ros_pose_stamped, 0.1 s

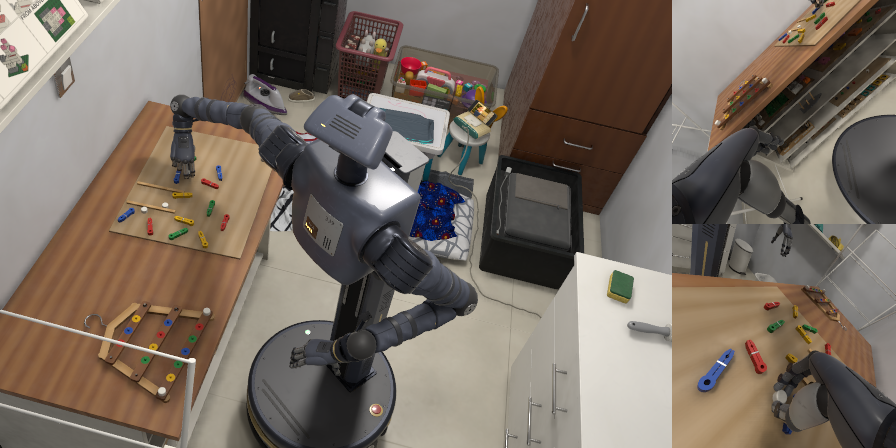R 95 -686 33, 0 -1 -100, 52 85 0, 12, tips 15 33 124, 24 59 126, 6 61 125, -10 40 61, -21 39 55. L 199 137 35, 0 0 -100, -50 86 0, 96, tips 15 12 123, 21 -106 124, 4 -106 125, -13 -107 122, -28 -104 102. Base. Camera 870 747 1622, -49 -46 -74, -77 63 11
right_pose: {position: {x: 0.0954, y: -0.6862, z: 0.0329}, orientation: {x: 0.271, y: 0.962, z: -0.002, w: 0.003}}
right_gripper: {position: 0.0117}
right_thumb: {thumb_x: 0.0154, thumb_y: 0.0333, thumb_z: 0.1242}
right_index: {index_x: 0.0243, index_y: 0.0589, index_z: 0.1255}
right_middle: {middle_x: 0.0058, middle_y: 0.0611, middle_z: 0.1252}
right_ring: {ring_x: -0.0098, ring_y: 0.0399, ring_z: 0.0608}
right_little: {little_x: -0.0207, little_y: 0.0395, little_z: 0.0551}
left_pose: {position: {x: 0.1991, y: 0.1368, z: 0.0350}, orientation: {x: 0.260, y: -0.966, z: 0.000, w: 0.001}}
left_gripper: {position: 0.0960}
left_thumb: {thumb_x: 0.0151, thumb_y: 0.0120, thumb_z: 0.1231}
left_index: {index_x: 0.0211, index_y: -0.1057, index_z: 0.1242}
left_middle: {middle_x: 0.0040, middle_y: -0.1062, middle_z: 0.1253}
left_ring: {ring_x: -0.0125, ring_y: -0.1069, ring_z: 0.1215}
left_little: {little_x: -0.0281, little_y: -0.1044, little_z: 0.1022}
base: {forward: 0.0000, left: 0.0000, turn_left: 0.000}

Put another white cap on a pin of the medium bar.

right_pose: {position: {x: 0.1068, y: -0.6703, z: 0.0647}, orientation: {x: 0.272, y: 0.962, z: -0.002, w: 0.003}}
right_gripper: {position: 0.0000}
right_thumb: {thumb_x: 0.0163, thumb_y: 0.0479, thumb_z: 0.1201}
right_index: {index_x: 0.0228, index_y: 0.0521, index_z: 0.1233}
right_middle: {middle_x: 0.0055, middle_y: 0.0540, middle_z: 0.1221}
right_ring: {ring_x: -0.0098, ring_y: 0.0400, ring_z: 0.0586}
right_little: {little_x: -0.0206, little_y: 0.0394, little_z: 0.0536}
left_pose: {position: {x: 0.1989, y: 0.1373, z: 0.0350}, orientation: {x: 0.260, y: -0.966, z: 0.000, w: 0.001}}
